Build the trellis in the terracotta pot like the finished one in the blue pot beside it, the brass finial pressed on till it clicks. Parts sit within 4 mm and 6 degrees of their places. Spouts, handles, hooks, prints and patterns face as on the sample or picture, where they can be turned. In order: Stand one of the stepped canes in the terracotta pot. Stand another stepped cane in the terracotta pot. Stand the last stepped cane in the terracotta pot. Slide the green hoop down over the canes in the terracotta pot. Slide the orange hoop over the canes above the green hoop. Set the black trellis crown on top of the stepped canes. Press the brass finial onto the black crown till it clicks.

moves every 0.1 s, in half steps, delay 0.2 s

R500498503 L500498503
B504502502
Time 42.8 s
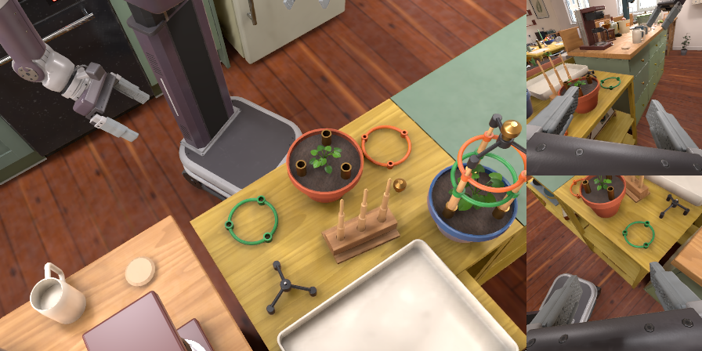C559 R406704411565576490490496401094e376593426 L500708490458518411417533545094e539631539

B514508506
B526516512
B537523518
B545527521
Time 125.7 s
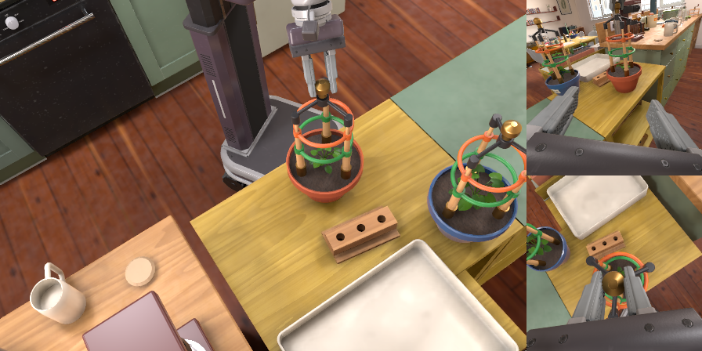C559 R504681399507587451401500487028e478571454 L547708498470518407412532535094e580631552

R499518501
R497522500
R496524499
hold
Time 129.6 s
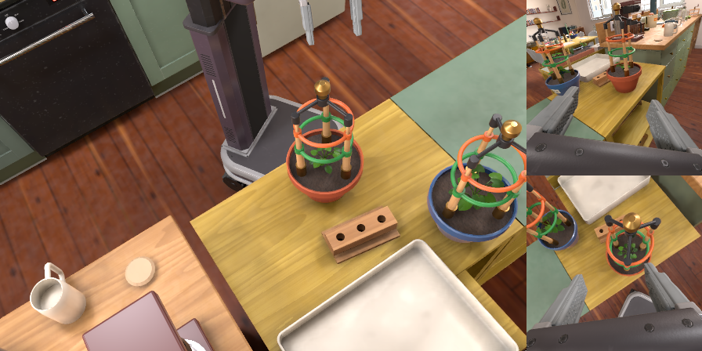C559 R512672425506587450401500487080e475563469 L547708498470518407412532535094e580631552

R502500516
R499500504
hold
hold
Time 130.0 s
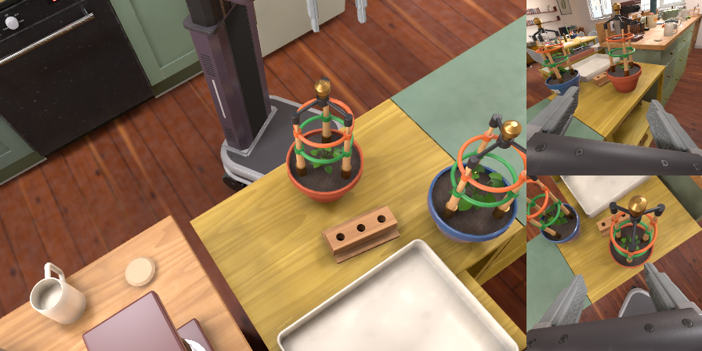C559 R514671430506587451401500487080e475563472 L547708498470518407412532535094e580631552

hold
hold
hold
hold
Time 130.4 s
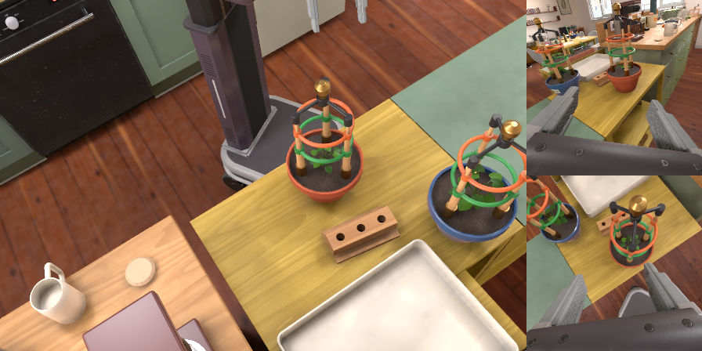C559 R514671430506587451401500487080e475563472 L547708498470518407412532535094e580631552

hold
hold
hold
hold
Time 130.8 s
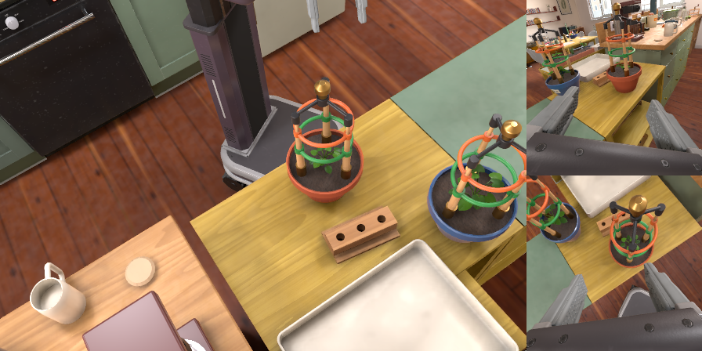C559 R514671430506587451401500487080e475563472 L547708498470518407412532535094e580631552

done
